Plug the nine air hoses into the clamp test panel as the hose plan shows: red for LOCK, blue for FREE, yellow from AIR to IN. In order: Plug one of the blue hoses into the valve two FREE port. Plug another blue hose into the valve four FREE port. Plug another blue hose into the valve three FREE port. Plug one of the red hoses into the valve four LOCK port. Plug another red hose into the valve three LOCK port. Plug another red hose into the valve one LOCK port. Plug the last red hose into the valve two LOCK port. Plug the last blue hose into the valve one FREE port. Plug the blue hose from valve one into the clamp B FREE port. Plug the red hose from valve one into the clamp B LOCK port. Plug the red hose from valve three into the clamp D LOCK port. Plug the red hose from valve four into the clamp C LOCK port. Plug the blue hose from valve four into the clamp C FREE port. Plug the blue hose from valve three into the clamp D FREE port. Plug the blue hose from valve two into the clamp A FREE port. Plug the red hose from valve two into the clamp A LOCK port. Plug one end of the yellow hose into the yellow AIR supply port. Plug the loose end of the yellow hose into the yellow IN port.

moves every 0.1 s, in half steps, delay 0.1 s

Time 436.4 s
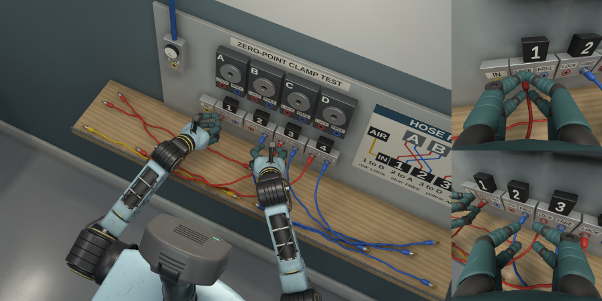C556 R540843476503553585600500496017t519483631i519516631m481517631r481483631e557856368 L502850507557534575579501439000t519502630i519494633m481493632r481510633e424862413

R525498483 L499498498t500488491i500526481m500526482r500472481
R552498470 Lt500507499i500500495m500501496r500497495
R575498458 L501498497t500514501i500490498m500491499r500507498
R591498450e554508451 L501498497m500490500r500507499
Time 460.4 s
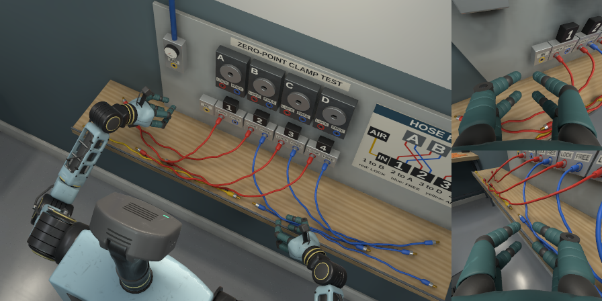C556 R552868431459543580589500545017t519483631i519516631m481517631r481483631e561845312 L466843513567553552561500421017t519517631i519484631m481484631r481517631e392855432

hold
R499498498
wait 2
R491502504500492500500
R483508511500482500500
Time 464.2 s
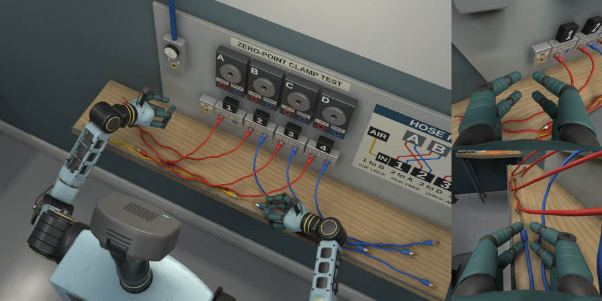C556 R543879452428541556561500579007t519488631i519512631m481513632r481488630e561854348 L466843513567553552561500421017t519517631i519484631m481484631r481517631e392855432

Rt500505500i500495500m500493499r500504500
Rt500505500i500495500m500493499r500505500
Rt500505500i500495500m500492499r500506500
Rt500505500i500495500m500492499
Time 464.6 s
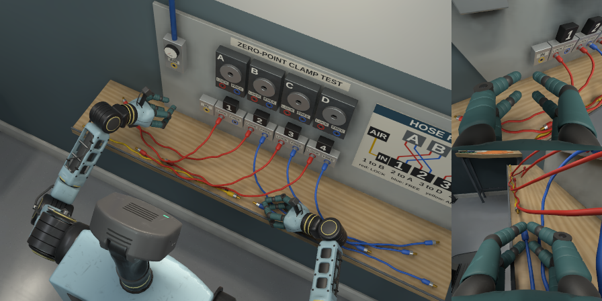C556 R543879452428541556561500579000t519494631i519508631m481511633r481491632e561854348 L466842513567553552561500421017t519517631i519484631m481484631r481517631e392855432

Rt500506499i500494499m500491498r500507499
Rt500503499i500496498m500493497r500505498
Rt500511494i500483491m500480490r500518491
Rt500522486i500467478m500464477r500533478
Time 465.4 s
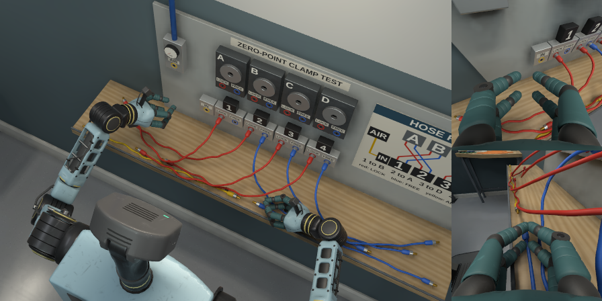C556 R543879452428541556561499579000t519498630i519507632m481510633r481493632e561854348 L466842513567553552561500421017t519517631i519484631m481484631r481517631e392855432

Rt500530477e524478499
R496500496
R495496494m500452456
R492490488500502500500
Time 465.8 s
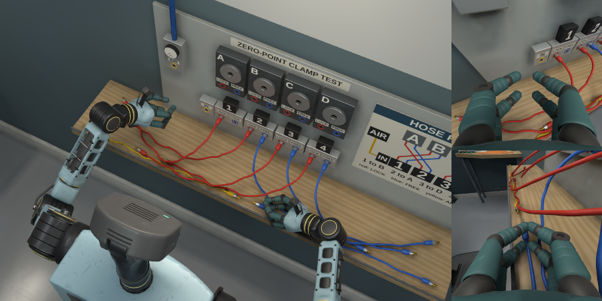C556 R543879452428541556561500579000t519498630i519507632m481509633r481493632e564851347 L466842513567553552561500421017t519517631i519484631m481484631r481517631e392855432

R491480482500508500500
R489474479500520500500
R488472475500530500500
R488460479500534500500
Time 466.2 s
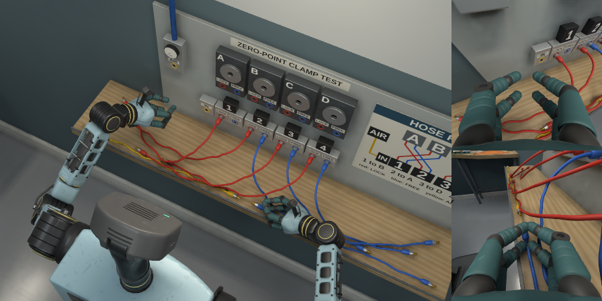C556 R542876450432541560566500575000t519498630i519507632m481509633r481493632e565850342 L466843513567553552561500421017t519517631i519484631m481484631r481517631e392855432

R491442487501530502500
R488418504501522502500
R483404524501516502500
R468400547500512500500
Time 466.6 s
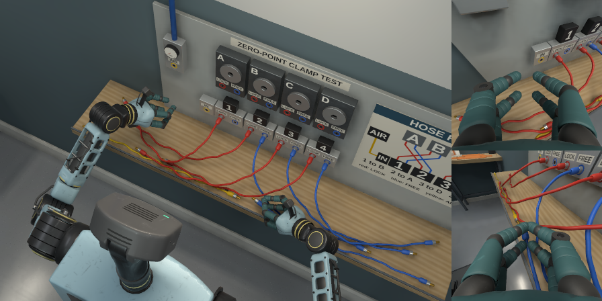C556 R540867449442541570577500563000t519498630i519507632m481509633r481493632e568847333 L466842513567553552561500421017t519517631i519484631m481484631r481517631e392855432

R452406566497512499500e508496574
R438418582496514497500
R430430593496516496500
R423444601496518496500
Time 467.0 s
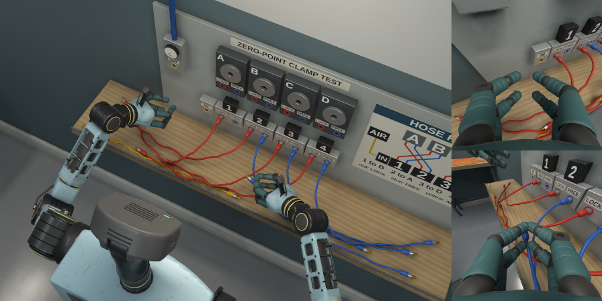C556 R533852460448543573582501558000t519498630i519507632m481509633r481493632e570846343 L466842513567553552562500421017t519517631i519484631m481484631r481517631e392855432

R420454604496520496500
R418464605496522497500m500452456
R418470605496520497500
R425478596499522498500
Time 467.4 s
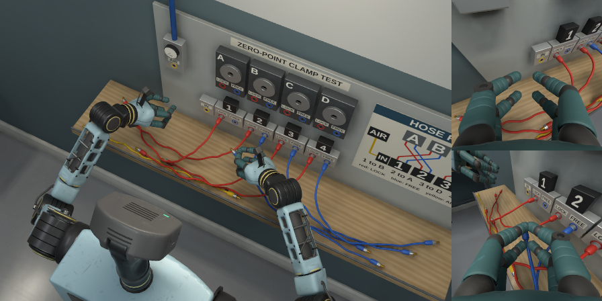C556 R521845477456546577587501549000t519498630i519507632m481509633r481493632e564847363 L466843513567553552562500421017t519517631i519484631m481484631r481517631e392855432

R434486582499526498500
R451496558499532498500
R469502536501540497500
R485508519502546499500
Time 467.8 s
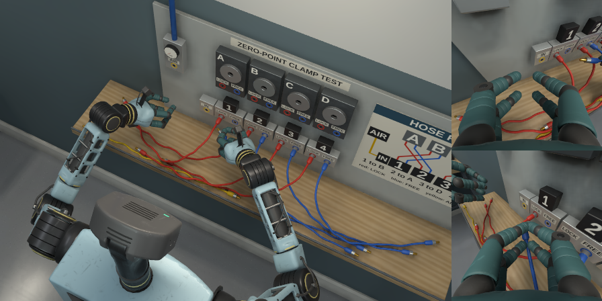C556 R511843491468547582593500536000t519498630i519507632m481509633r481493632e554846378 L466843514567553552562500421017t519517631i519484631m481484631r481517631e392855432

R493512508502550499500
R496512504500550500500
R496512504500552500500
R496512504500552500500
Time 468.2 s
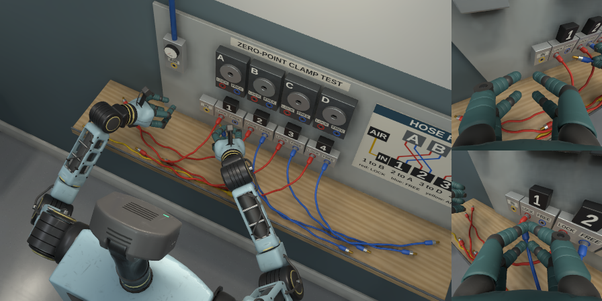C556 R510845493491547588599500510000t519498630i519507632m481508633r481493632e545850381 L466843513567553552561500421017t519517631i519484631m481484631r481517631e392855432

R496514504500552500500e437508522
R497514504499552498500
R497514504499552498500r500545458
R496514502499552498500
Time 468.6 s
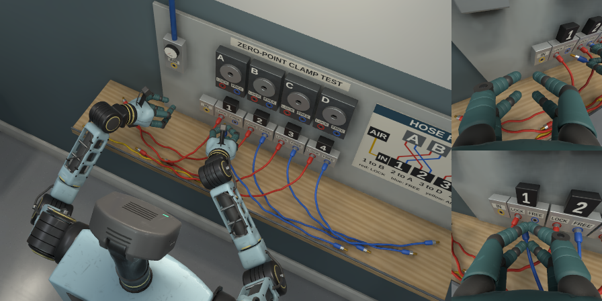C556 R510847494516547587598501482000t519498630i519507632m481508633r481493632e535852384 L466843513567553552561500421017t519517631i519484631m481484631r481517631e392855432

R495514503499552498500
R495514503499550498500r500545458e444474537
R497512504499546498500m500455458e452468537
R499510503500538500500e462470532
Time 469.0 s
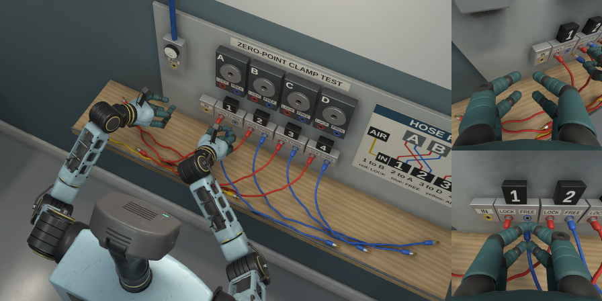C556 R509849495540547579589500455000t519498630i519507632m481506632r481494632e524850389 L466843513567553552562500421017t519517631i519484631m481484631r481517631e392855432

R500506500500528500500
R498502496500518500500
hold
hold
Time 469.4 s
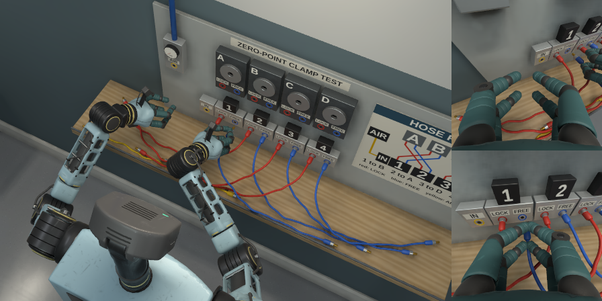C556 R509850496552547572581500441000t519498630i519507632m481506632r481494632e519847393 L466843513567553552561500421017t519517631i519484631m481484631r481517631e392855432

R501500497
hold
hold
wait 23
R504498507500492500500
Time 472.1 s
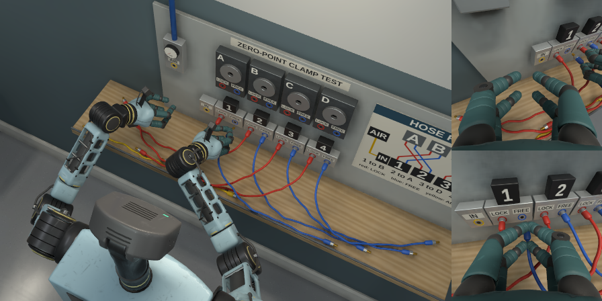C556 R509850496552547571581500441000t519498630i519507632m481506632r481494632e518846393 L466843513567553552561500421017t519517631i519484631m481484631r481517631e392855432

R507498514502484499500
R509496518
R510498515
R508498512
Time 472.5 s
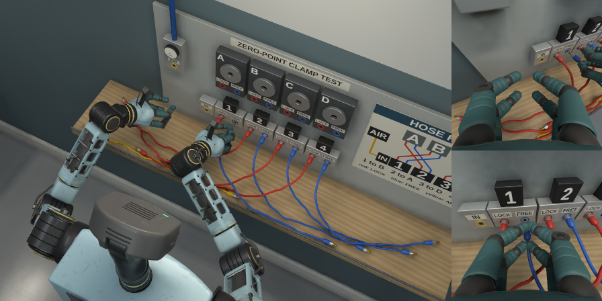C556 R510850498548546575584500446000t519498630i519507632m481506632r481494632e520846393 L466843513567553552561500421017t519517631i519484631m481484631r481517631e392855432

R507498510
R506498508
R506498508
Rr500544459
